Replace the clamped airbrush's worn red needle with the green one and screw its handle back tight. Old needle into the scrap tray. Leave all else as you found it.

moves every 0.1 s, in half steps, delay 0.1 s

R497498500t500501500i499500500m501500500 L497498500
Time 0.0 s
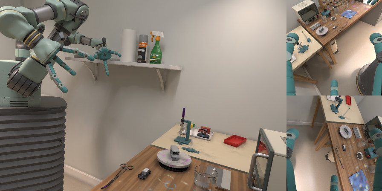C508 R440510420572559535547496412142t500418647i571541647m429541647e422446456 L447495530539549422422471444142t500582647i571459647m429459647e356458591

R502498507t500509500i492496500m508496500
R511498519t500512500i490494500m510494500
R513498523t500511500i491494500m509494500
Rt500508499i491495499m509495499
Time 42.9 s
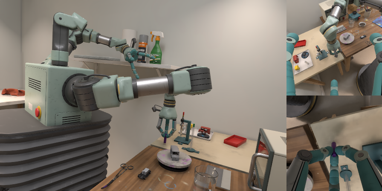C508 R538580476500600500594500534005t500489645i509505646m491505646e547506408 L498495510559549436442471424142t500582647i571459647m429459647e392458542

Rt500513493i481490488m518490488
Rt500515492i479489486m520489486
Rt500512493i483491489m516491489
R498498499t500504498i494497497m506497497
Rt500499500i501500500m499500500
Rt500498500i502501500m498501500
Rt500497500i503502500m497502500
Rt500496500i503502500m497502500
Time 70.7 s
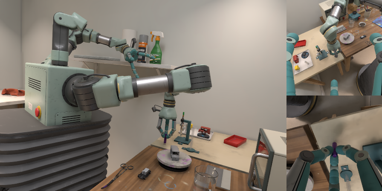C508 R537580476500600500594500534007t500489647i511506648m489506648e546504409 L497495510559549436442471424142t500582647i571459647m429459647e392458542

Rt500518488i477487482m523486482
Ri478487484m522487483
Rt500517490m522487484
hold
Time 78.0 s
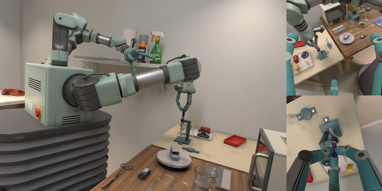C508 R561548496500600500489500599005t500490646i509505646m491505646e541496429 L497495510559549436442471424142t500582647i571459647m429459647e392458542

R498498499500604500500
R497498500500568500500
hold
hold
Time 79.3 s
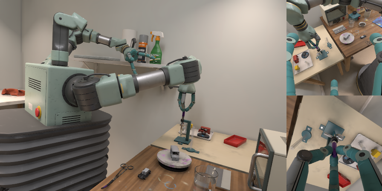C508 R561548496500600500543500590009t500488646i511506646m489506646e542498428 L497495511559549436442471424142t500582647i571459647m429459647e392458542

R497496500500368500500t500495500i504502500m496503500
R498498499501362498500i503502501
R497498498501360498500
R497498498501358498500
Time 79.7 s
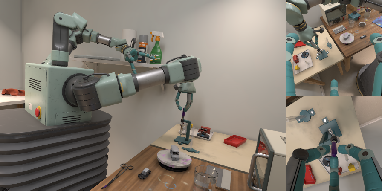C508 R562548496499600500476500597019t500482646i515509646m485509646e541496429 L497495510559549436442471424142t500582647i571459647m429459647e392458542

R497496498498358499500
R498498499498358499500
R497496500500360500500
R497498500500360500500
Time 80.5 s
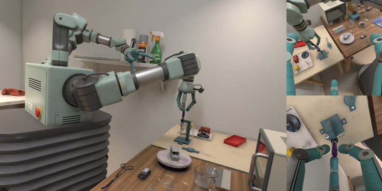C508 R561548496500600500403500476020t500482646i515509646m484509646e540493429 L497495511559549436442471424142t500582647i571459647m429459647e392458542

R498496499500358500500
R497496500500358500500
R497496500501358498500
R497498498501360498500
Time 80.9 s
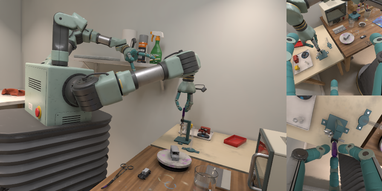C508 R562548496500600500449500414020t500482646i515509646m484509646e539491429 L497495510559549436442471424142t500582647i571459647m429459647e392458542

R497498498500360500500
R497498498500360500500
R498498499500358500500
R498498499500358500500
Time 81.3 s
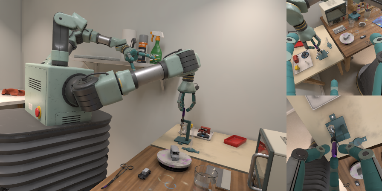C508 R561548496500600500525500403020t500482646i515509646m484509646e539490429 L497495510559549436442471424142t500582647i571459647m429459647e392458542

R498496499500358500500
R497496498501362498500
R497496498501376498500
R497498498500398500500
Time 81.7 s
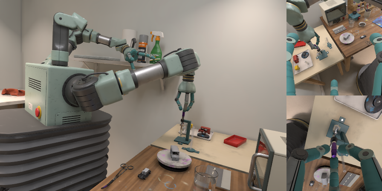C508 R562548496500600500586500450020t500482646i515509646m484509646e538490429 L497495511559549436442471424142t500582647i571459647m429459647e392458542

R498498499500432500500
hold
hold
hold
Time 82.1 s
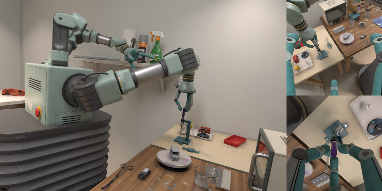C508 R562548496500600500600500493020t500482646i515509646m484509646e538489429 L497495510559549436442471424142t500582647i571459647m429459647e392458542

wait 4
R497498498
hold
hold
hold
Rt500504500i496498500m504498500
R497496498
Ri496497500
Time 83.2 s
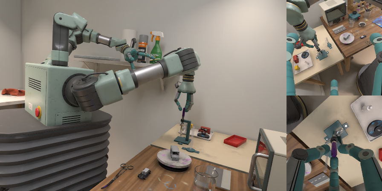C508 R562548496500600500600500495019t500482646i515509647m485509646e538489429 L497495510559549436442471424142t500582647i571459647m429459647e392458542

Rt500504500i496497500m504498500
Rt500504500i496497500m504498500
R497496500500504500500i495497500m504498500
R497498500500528500500t500499500i500500499m504498500
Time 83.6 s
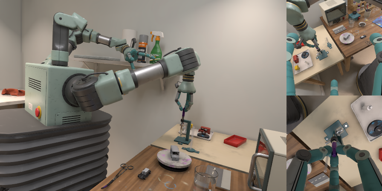C508 R561548496500600500600500495009t500487646i511506647m489506646e538489429 L497495510559549436442471424142t500582647i571459647m429459647e392458542

R496498499500558500500t500503498i494497496m505497497
R497498498500592500500t500511494i485492490m514492491
R497498498500618500500t500514493i481490488m516490488
R496496499500632500500i482490489
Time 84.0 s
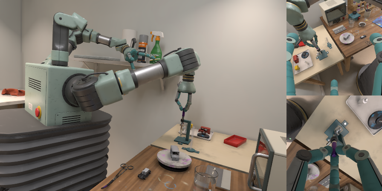C508 R561548496500600500595500469007t500488646i510505646m491506646e538489429 L498495510559549436442471424142t500582647i571459647m429459647e392458542

R496496499500638500500i482490488m516490488
R498496499500640500500t500514492i480489487m518488487
R498496499500642500500t500516491i477488485m520487485
R498496499500642500500t500517490i477487483m521486484
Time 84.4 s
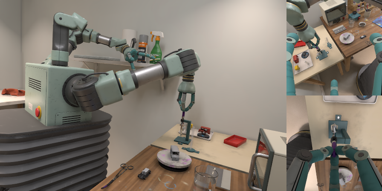C508 R561548496500600500549500413005t500489646i509505646m492505646e539490429 L498495510559549436442471424142t500582647i571459647m429459647e392458542

R497496500500642500500i477488484
R497496500500642500500
R498496499500642500500
R498496499500642500500
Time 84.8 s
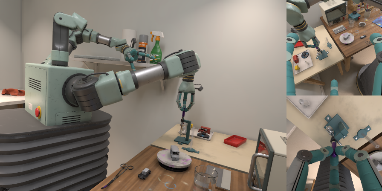C508 R561548496500600500472500404005t500489645i509505646m491505646e539491429 L497495510559549436442471424142t500582647i571459647m429459647e392458542

R498496499500640500500
R498496499500640500500
R498496499500640500500
R498498499500642500500
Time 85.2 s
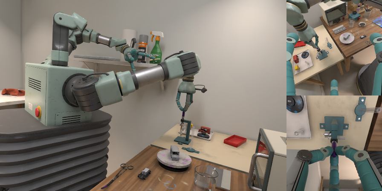C508 R561548496500600500412500452005t500489645i509505646m491505646e540493429 L497495511559549436442471424142t500582647i571459647m429459647e392458542

R498498499500642500500
R497498498500642500500
R497498498500642500500
R497496498500642500500
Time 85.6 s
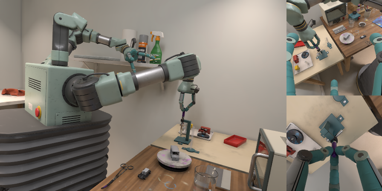C508 R561548496500600500404500528005t500489645i509505646m491505646e540494428 L497495511559549436442471424142t500582647i571459647m429459647e392458542

R497498498500642500500
R497498498500642500500
R497498498500642500500
R497498498500642500500
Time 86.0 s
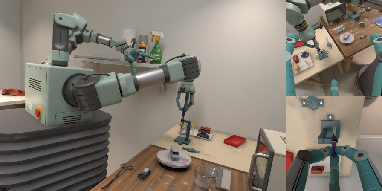C508 R561548496500600500453500588005t500489645i509505646m491505646e541496428 L498495511559549436442471424142t500582647i571459647m429459647e392458542

R497498498500638500500
R497498498500624500500
R497498498500602500500
R497498498500568500500
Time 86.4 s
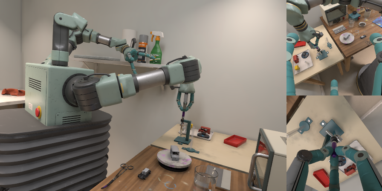C508 R561548496500600500527500596005t500489645i509505646m491505646e542498428 L498495511559549436442471424142t500582647i571459647m429459647e392458542

hold
hold
hold
hold
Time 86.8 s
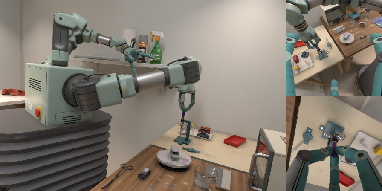C508 R561548496500600500554500584005t500489645i509505646m491505646e542498428 L497495511559549436442471424142t500582647i571459647m429459647e392458542

hold
Rt500509496i488493493m512492493
R497496498t500499500i499500500m501500500
Rt500498500i501501500m499501500
Rt500497500i502501500m498501500
Rt500497499i503501499m497501499
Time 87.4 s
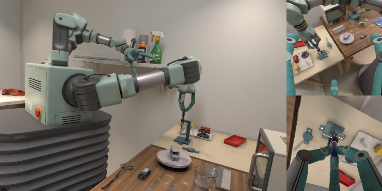C508 R561548496500600500554500584008t500488646i510506647m490506647e542498428 L497495511559549436442471424142t500582647i571459647m429459647e392458542

Rt500496500i505502499m495502499
Ri505503500m495502500
Rt500497501
R498498499500484500500t500498501i502501501
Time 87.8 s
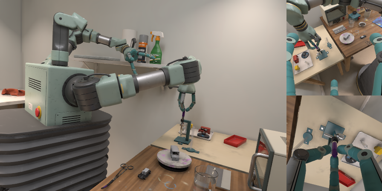C508 R561548496500600500554500584016t500484645i514508646m486508646e542498428 L497495510559549436442471424142t500582647i571459647m429459647e392458542

R498498499500456500500
R498496499500422500500
R497496500500392500500
R496496499500372500500
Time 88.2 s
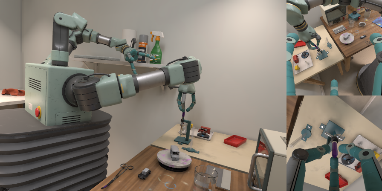C508 R562549496500600500537500593021t500482646i516509647m484509646e542498428 L498495510559549436442471424142t500582647i571459647m429459647e392458542

R496498499500362500500
R497498498500358500500
R498496499500358500500
R498496499500358500500
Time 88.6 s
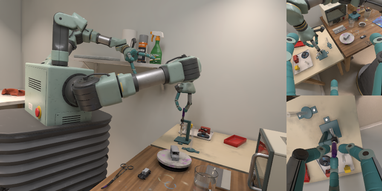C508 R561548496500600500465500594021t500482646i516509647m484509646e541496428 L497495510559549436442471424142t500582647i571459647m429459647e392458542

R498496499500358500500
R497498498500356500500
R498498499501356498500
R496496499500356500500
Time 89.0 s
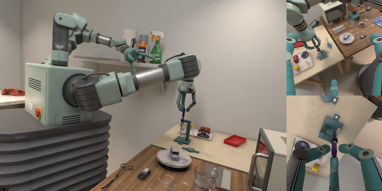C508 R562548496500600500409500541021t500482646i516509647m484509646e540494429 L497495510559549436442471424142t500582647i571459647m429459647e392458542

R497496500500356500500
R498498499500356500500
R497498498500356500500
R497498498500358500500
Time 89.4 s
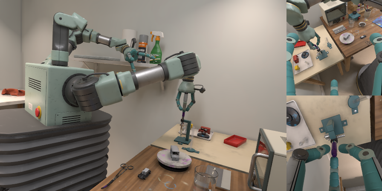C508 R561548496500600500407500462021t500482646i516509647m484509646e540493429 L497495510559549436442471424142t500582647i571459647m429459647e392458542

R496496499500356500500
R497496500501356498500
R498496499501356498500
R497498498500358500500
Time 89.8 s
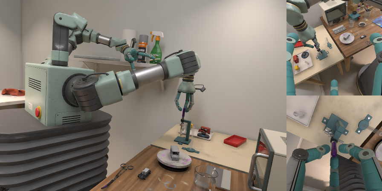C508 R561548496500600500463500407021t500482646i516509647m484509646e539491429 L497495510559549436442471424142t500582647i571459647m429459647e392458542

R497498498500358500500
R498498499500356500500
R498496499500356500500
R498496499500356500500
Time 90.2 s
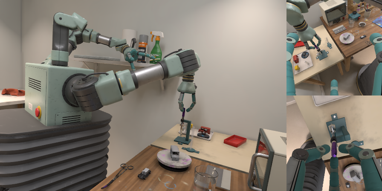C508 R561548496500600500540500409021t500482646i516509647m484509646e539490429 L497495510559549436442471424142t500582647i571459647m429459647e392458542

R496496499500356500500
R498498499500366500500
R498498499500384500500
R498498499500414500500
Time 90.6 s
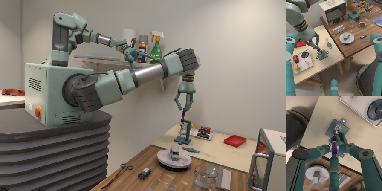C508 R561548496500600500594500465021t500482646i516509647m484509646e538489429 L497495510559549436442471424142t500582647i571459647m429459647e392458542

R496496499500448500500
hold
hold
R498498499
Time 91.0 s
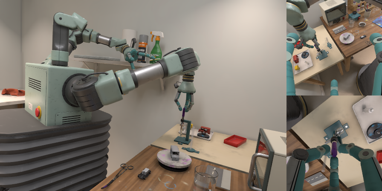C508 R561548496500600500600500502021t500482646i516509647m484509646e538489429 L497495510559549436442471424142t500582647i571459647m429459647e392458542

hold
hold
Rt500504500i496498499m503498500
Ri495497499m504498500
Rt500505500i495497500
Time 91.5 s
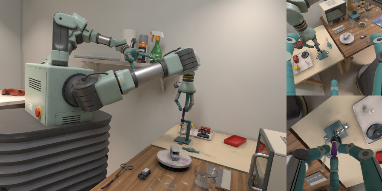C508 R562548496500600500600500503018t500484646i515508647m485508646e538489429 L497495511559549436442471424142t500582647i571459647m429459647e392458542

Rt500504500i496498500m504498500
Rt500504500i496498500m504498500
R497496498501506498500t500505500i496498500m504498500
R497498498501530498500t500499500i499500500m504497500
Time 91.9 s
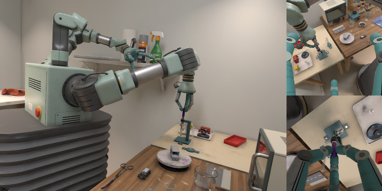C508 R561548496500600500600500503009t500488647i511506647m489506647e538489429 L497495510559549436442471424142t500582647i571459647m429459647e392458542

R497498498501560498500t500506496i491495495m508495495
R498498499500594500500t500513492i483490488m516490488
R498498499502618501500t500517490i479488485m519488485
R498496499502634501500t500513493i483491489m515491490
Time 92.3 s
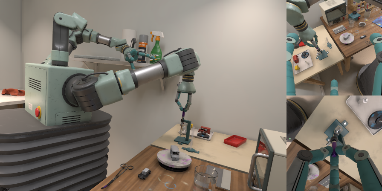C508 R561548496500600500595500468005t500489646i510505646m491505646e538489429 L498495510559549436442471424142t500582647i571459647m429459647e392458542

R497496498500640500500t500514493i483491489m515490490
R498496499500642500500t500515492i480490487m517489488
R498496499500644500500t500517491i478489485m520488486
R498496499500644500500t500518490i477488484m521487485
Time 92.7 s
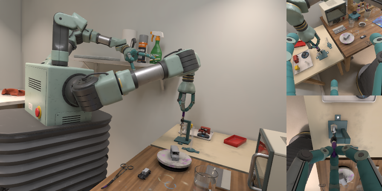C508 R561549496500600500546500411005t500489646i509505646m491505646e539490429 L497495511559549436442471424142t500582647i571459647m429459647e392458542

R498496499500644500500
R498496499500644500500m521487484
R497496498500644500500
R497496498500644500500
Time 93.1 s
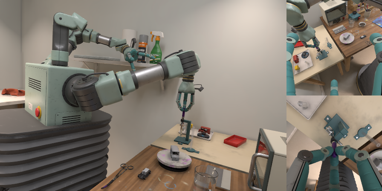C508 R561549496500600500468500405005t500490646i509505646m491505646e539491429 L497495511559549436442471424142t500582647i571459647m429459647e392458542

R497496498500644500500
R497496498500644500500
R497496498500644500500
R497498498500644500500
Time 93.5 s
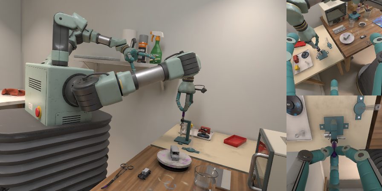C508 R561549496500600500410500457005t500490646i509505646m491505646e540493428 L498495511559549436442471424142t500582647i571459647m429459647e392458542

R497498498500644500500
R497498498500644500500
R498498499500644500500
R497496498500644500500
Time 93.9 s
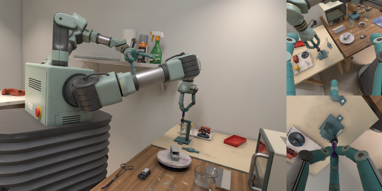C508 R561549496500600500407500536005t500490646i509505646m491505646e540494428 L497495511559549436442471424142t500582647i571459647m429459647e392458542

R497498498500644500500
R497498498500644500500
R497498498502644501500
R497498498502644501500
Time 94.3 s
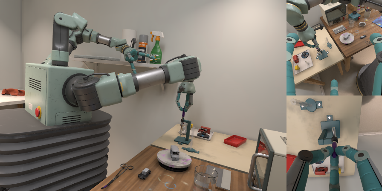C508 R561549496500600500461500592005t500490646i509505646m491506646e541496428 L497495511559549436442471424142t500582647i571459647m429459647e392458542

R498498499502640501500
R498498499500626500500
R498498499500604500500
R498498499500568500500
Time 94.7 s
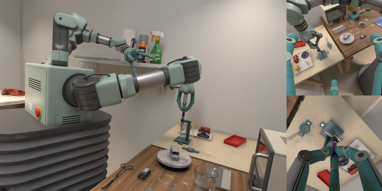C508 R561549496500600500534500594005t500490646i509505646m491506646e542498428 L497495510559549436442471424142t500582647i571459647m429459647e392458542

R497498498500536500500
hold
hold
hold
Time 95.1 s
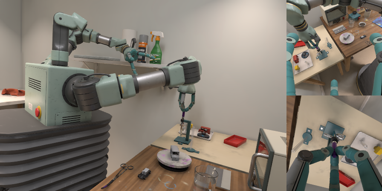C508 R561549496500600500554500584005t500490646i509505646m491506646e542499428 L497495511559549436442471424142t500582647i571459647m429459647e392458542

hold
Rt500509496i488493493m511492493
R498496499t500499500i499500500m501500500
Rt500498500i501501500m499501500
Rt500497500i502501500m498501500
Rt500497499i503502499m497501499
Rt500494500i506503500m494503500
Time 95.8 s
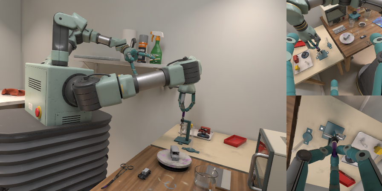C508 R562548496500600500554500584010t500487646i511507647m489507646e542499428 L497495510559549436442471424142t500582647i571459647m429459647e392458542

Rt500494500i506503500m494503500
Rt500495501
Ri502501500
hold
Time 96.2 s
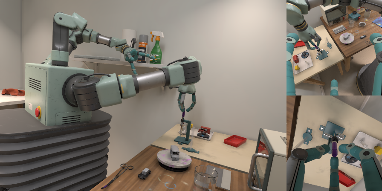C508 R562549496500600500554500584023t500481646i517510646m484510646e542499428 L497495510559549436442471424142t500582647i571459647m429459647e392458542

R496498499500484500500
R496498499500456500500
R497496498500420500500
R498496499500388500500
R498496499500368500500
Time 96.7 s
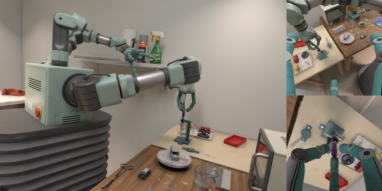C508 R561549496500600500537500593023t500480647i517510646m483510646e542498428 L498495510559549436442471424142t500582647i571459647m429459647e392458542

R497498500500358500500
R496498499500354500500
R498496499501352498500
R498496499501350498500
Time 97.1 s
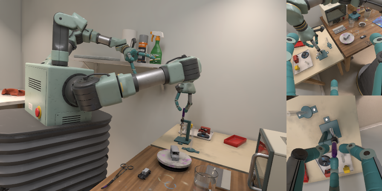C508 R561549496499600500463500593023t500480647i517510646m483510646e541496429 L497495510559549436442471424142t500582647i571459647m429459647e392458542

R497496498501350498500
R497498498500350500500
R497498498500352500500
R498498499500352500500
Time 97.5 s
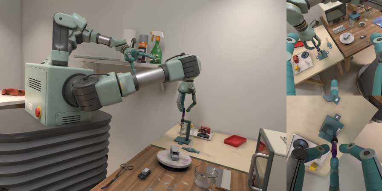C508 R561549496500600500406500535023t500480647i517510646m483510646e540494428 L497495510559549436442471424142t500582647i571459647m429459647e392458542

R497496500501352498500
R497496500501350498500
R496496499501350498500
R497498498498350499500
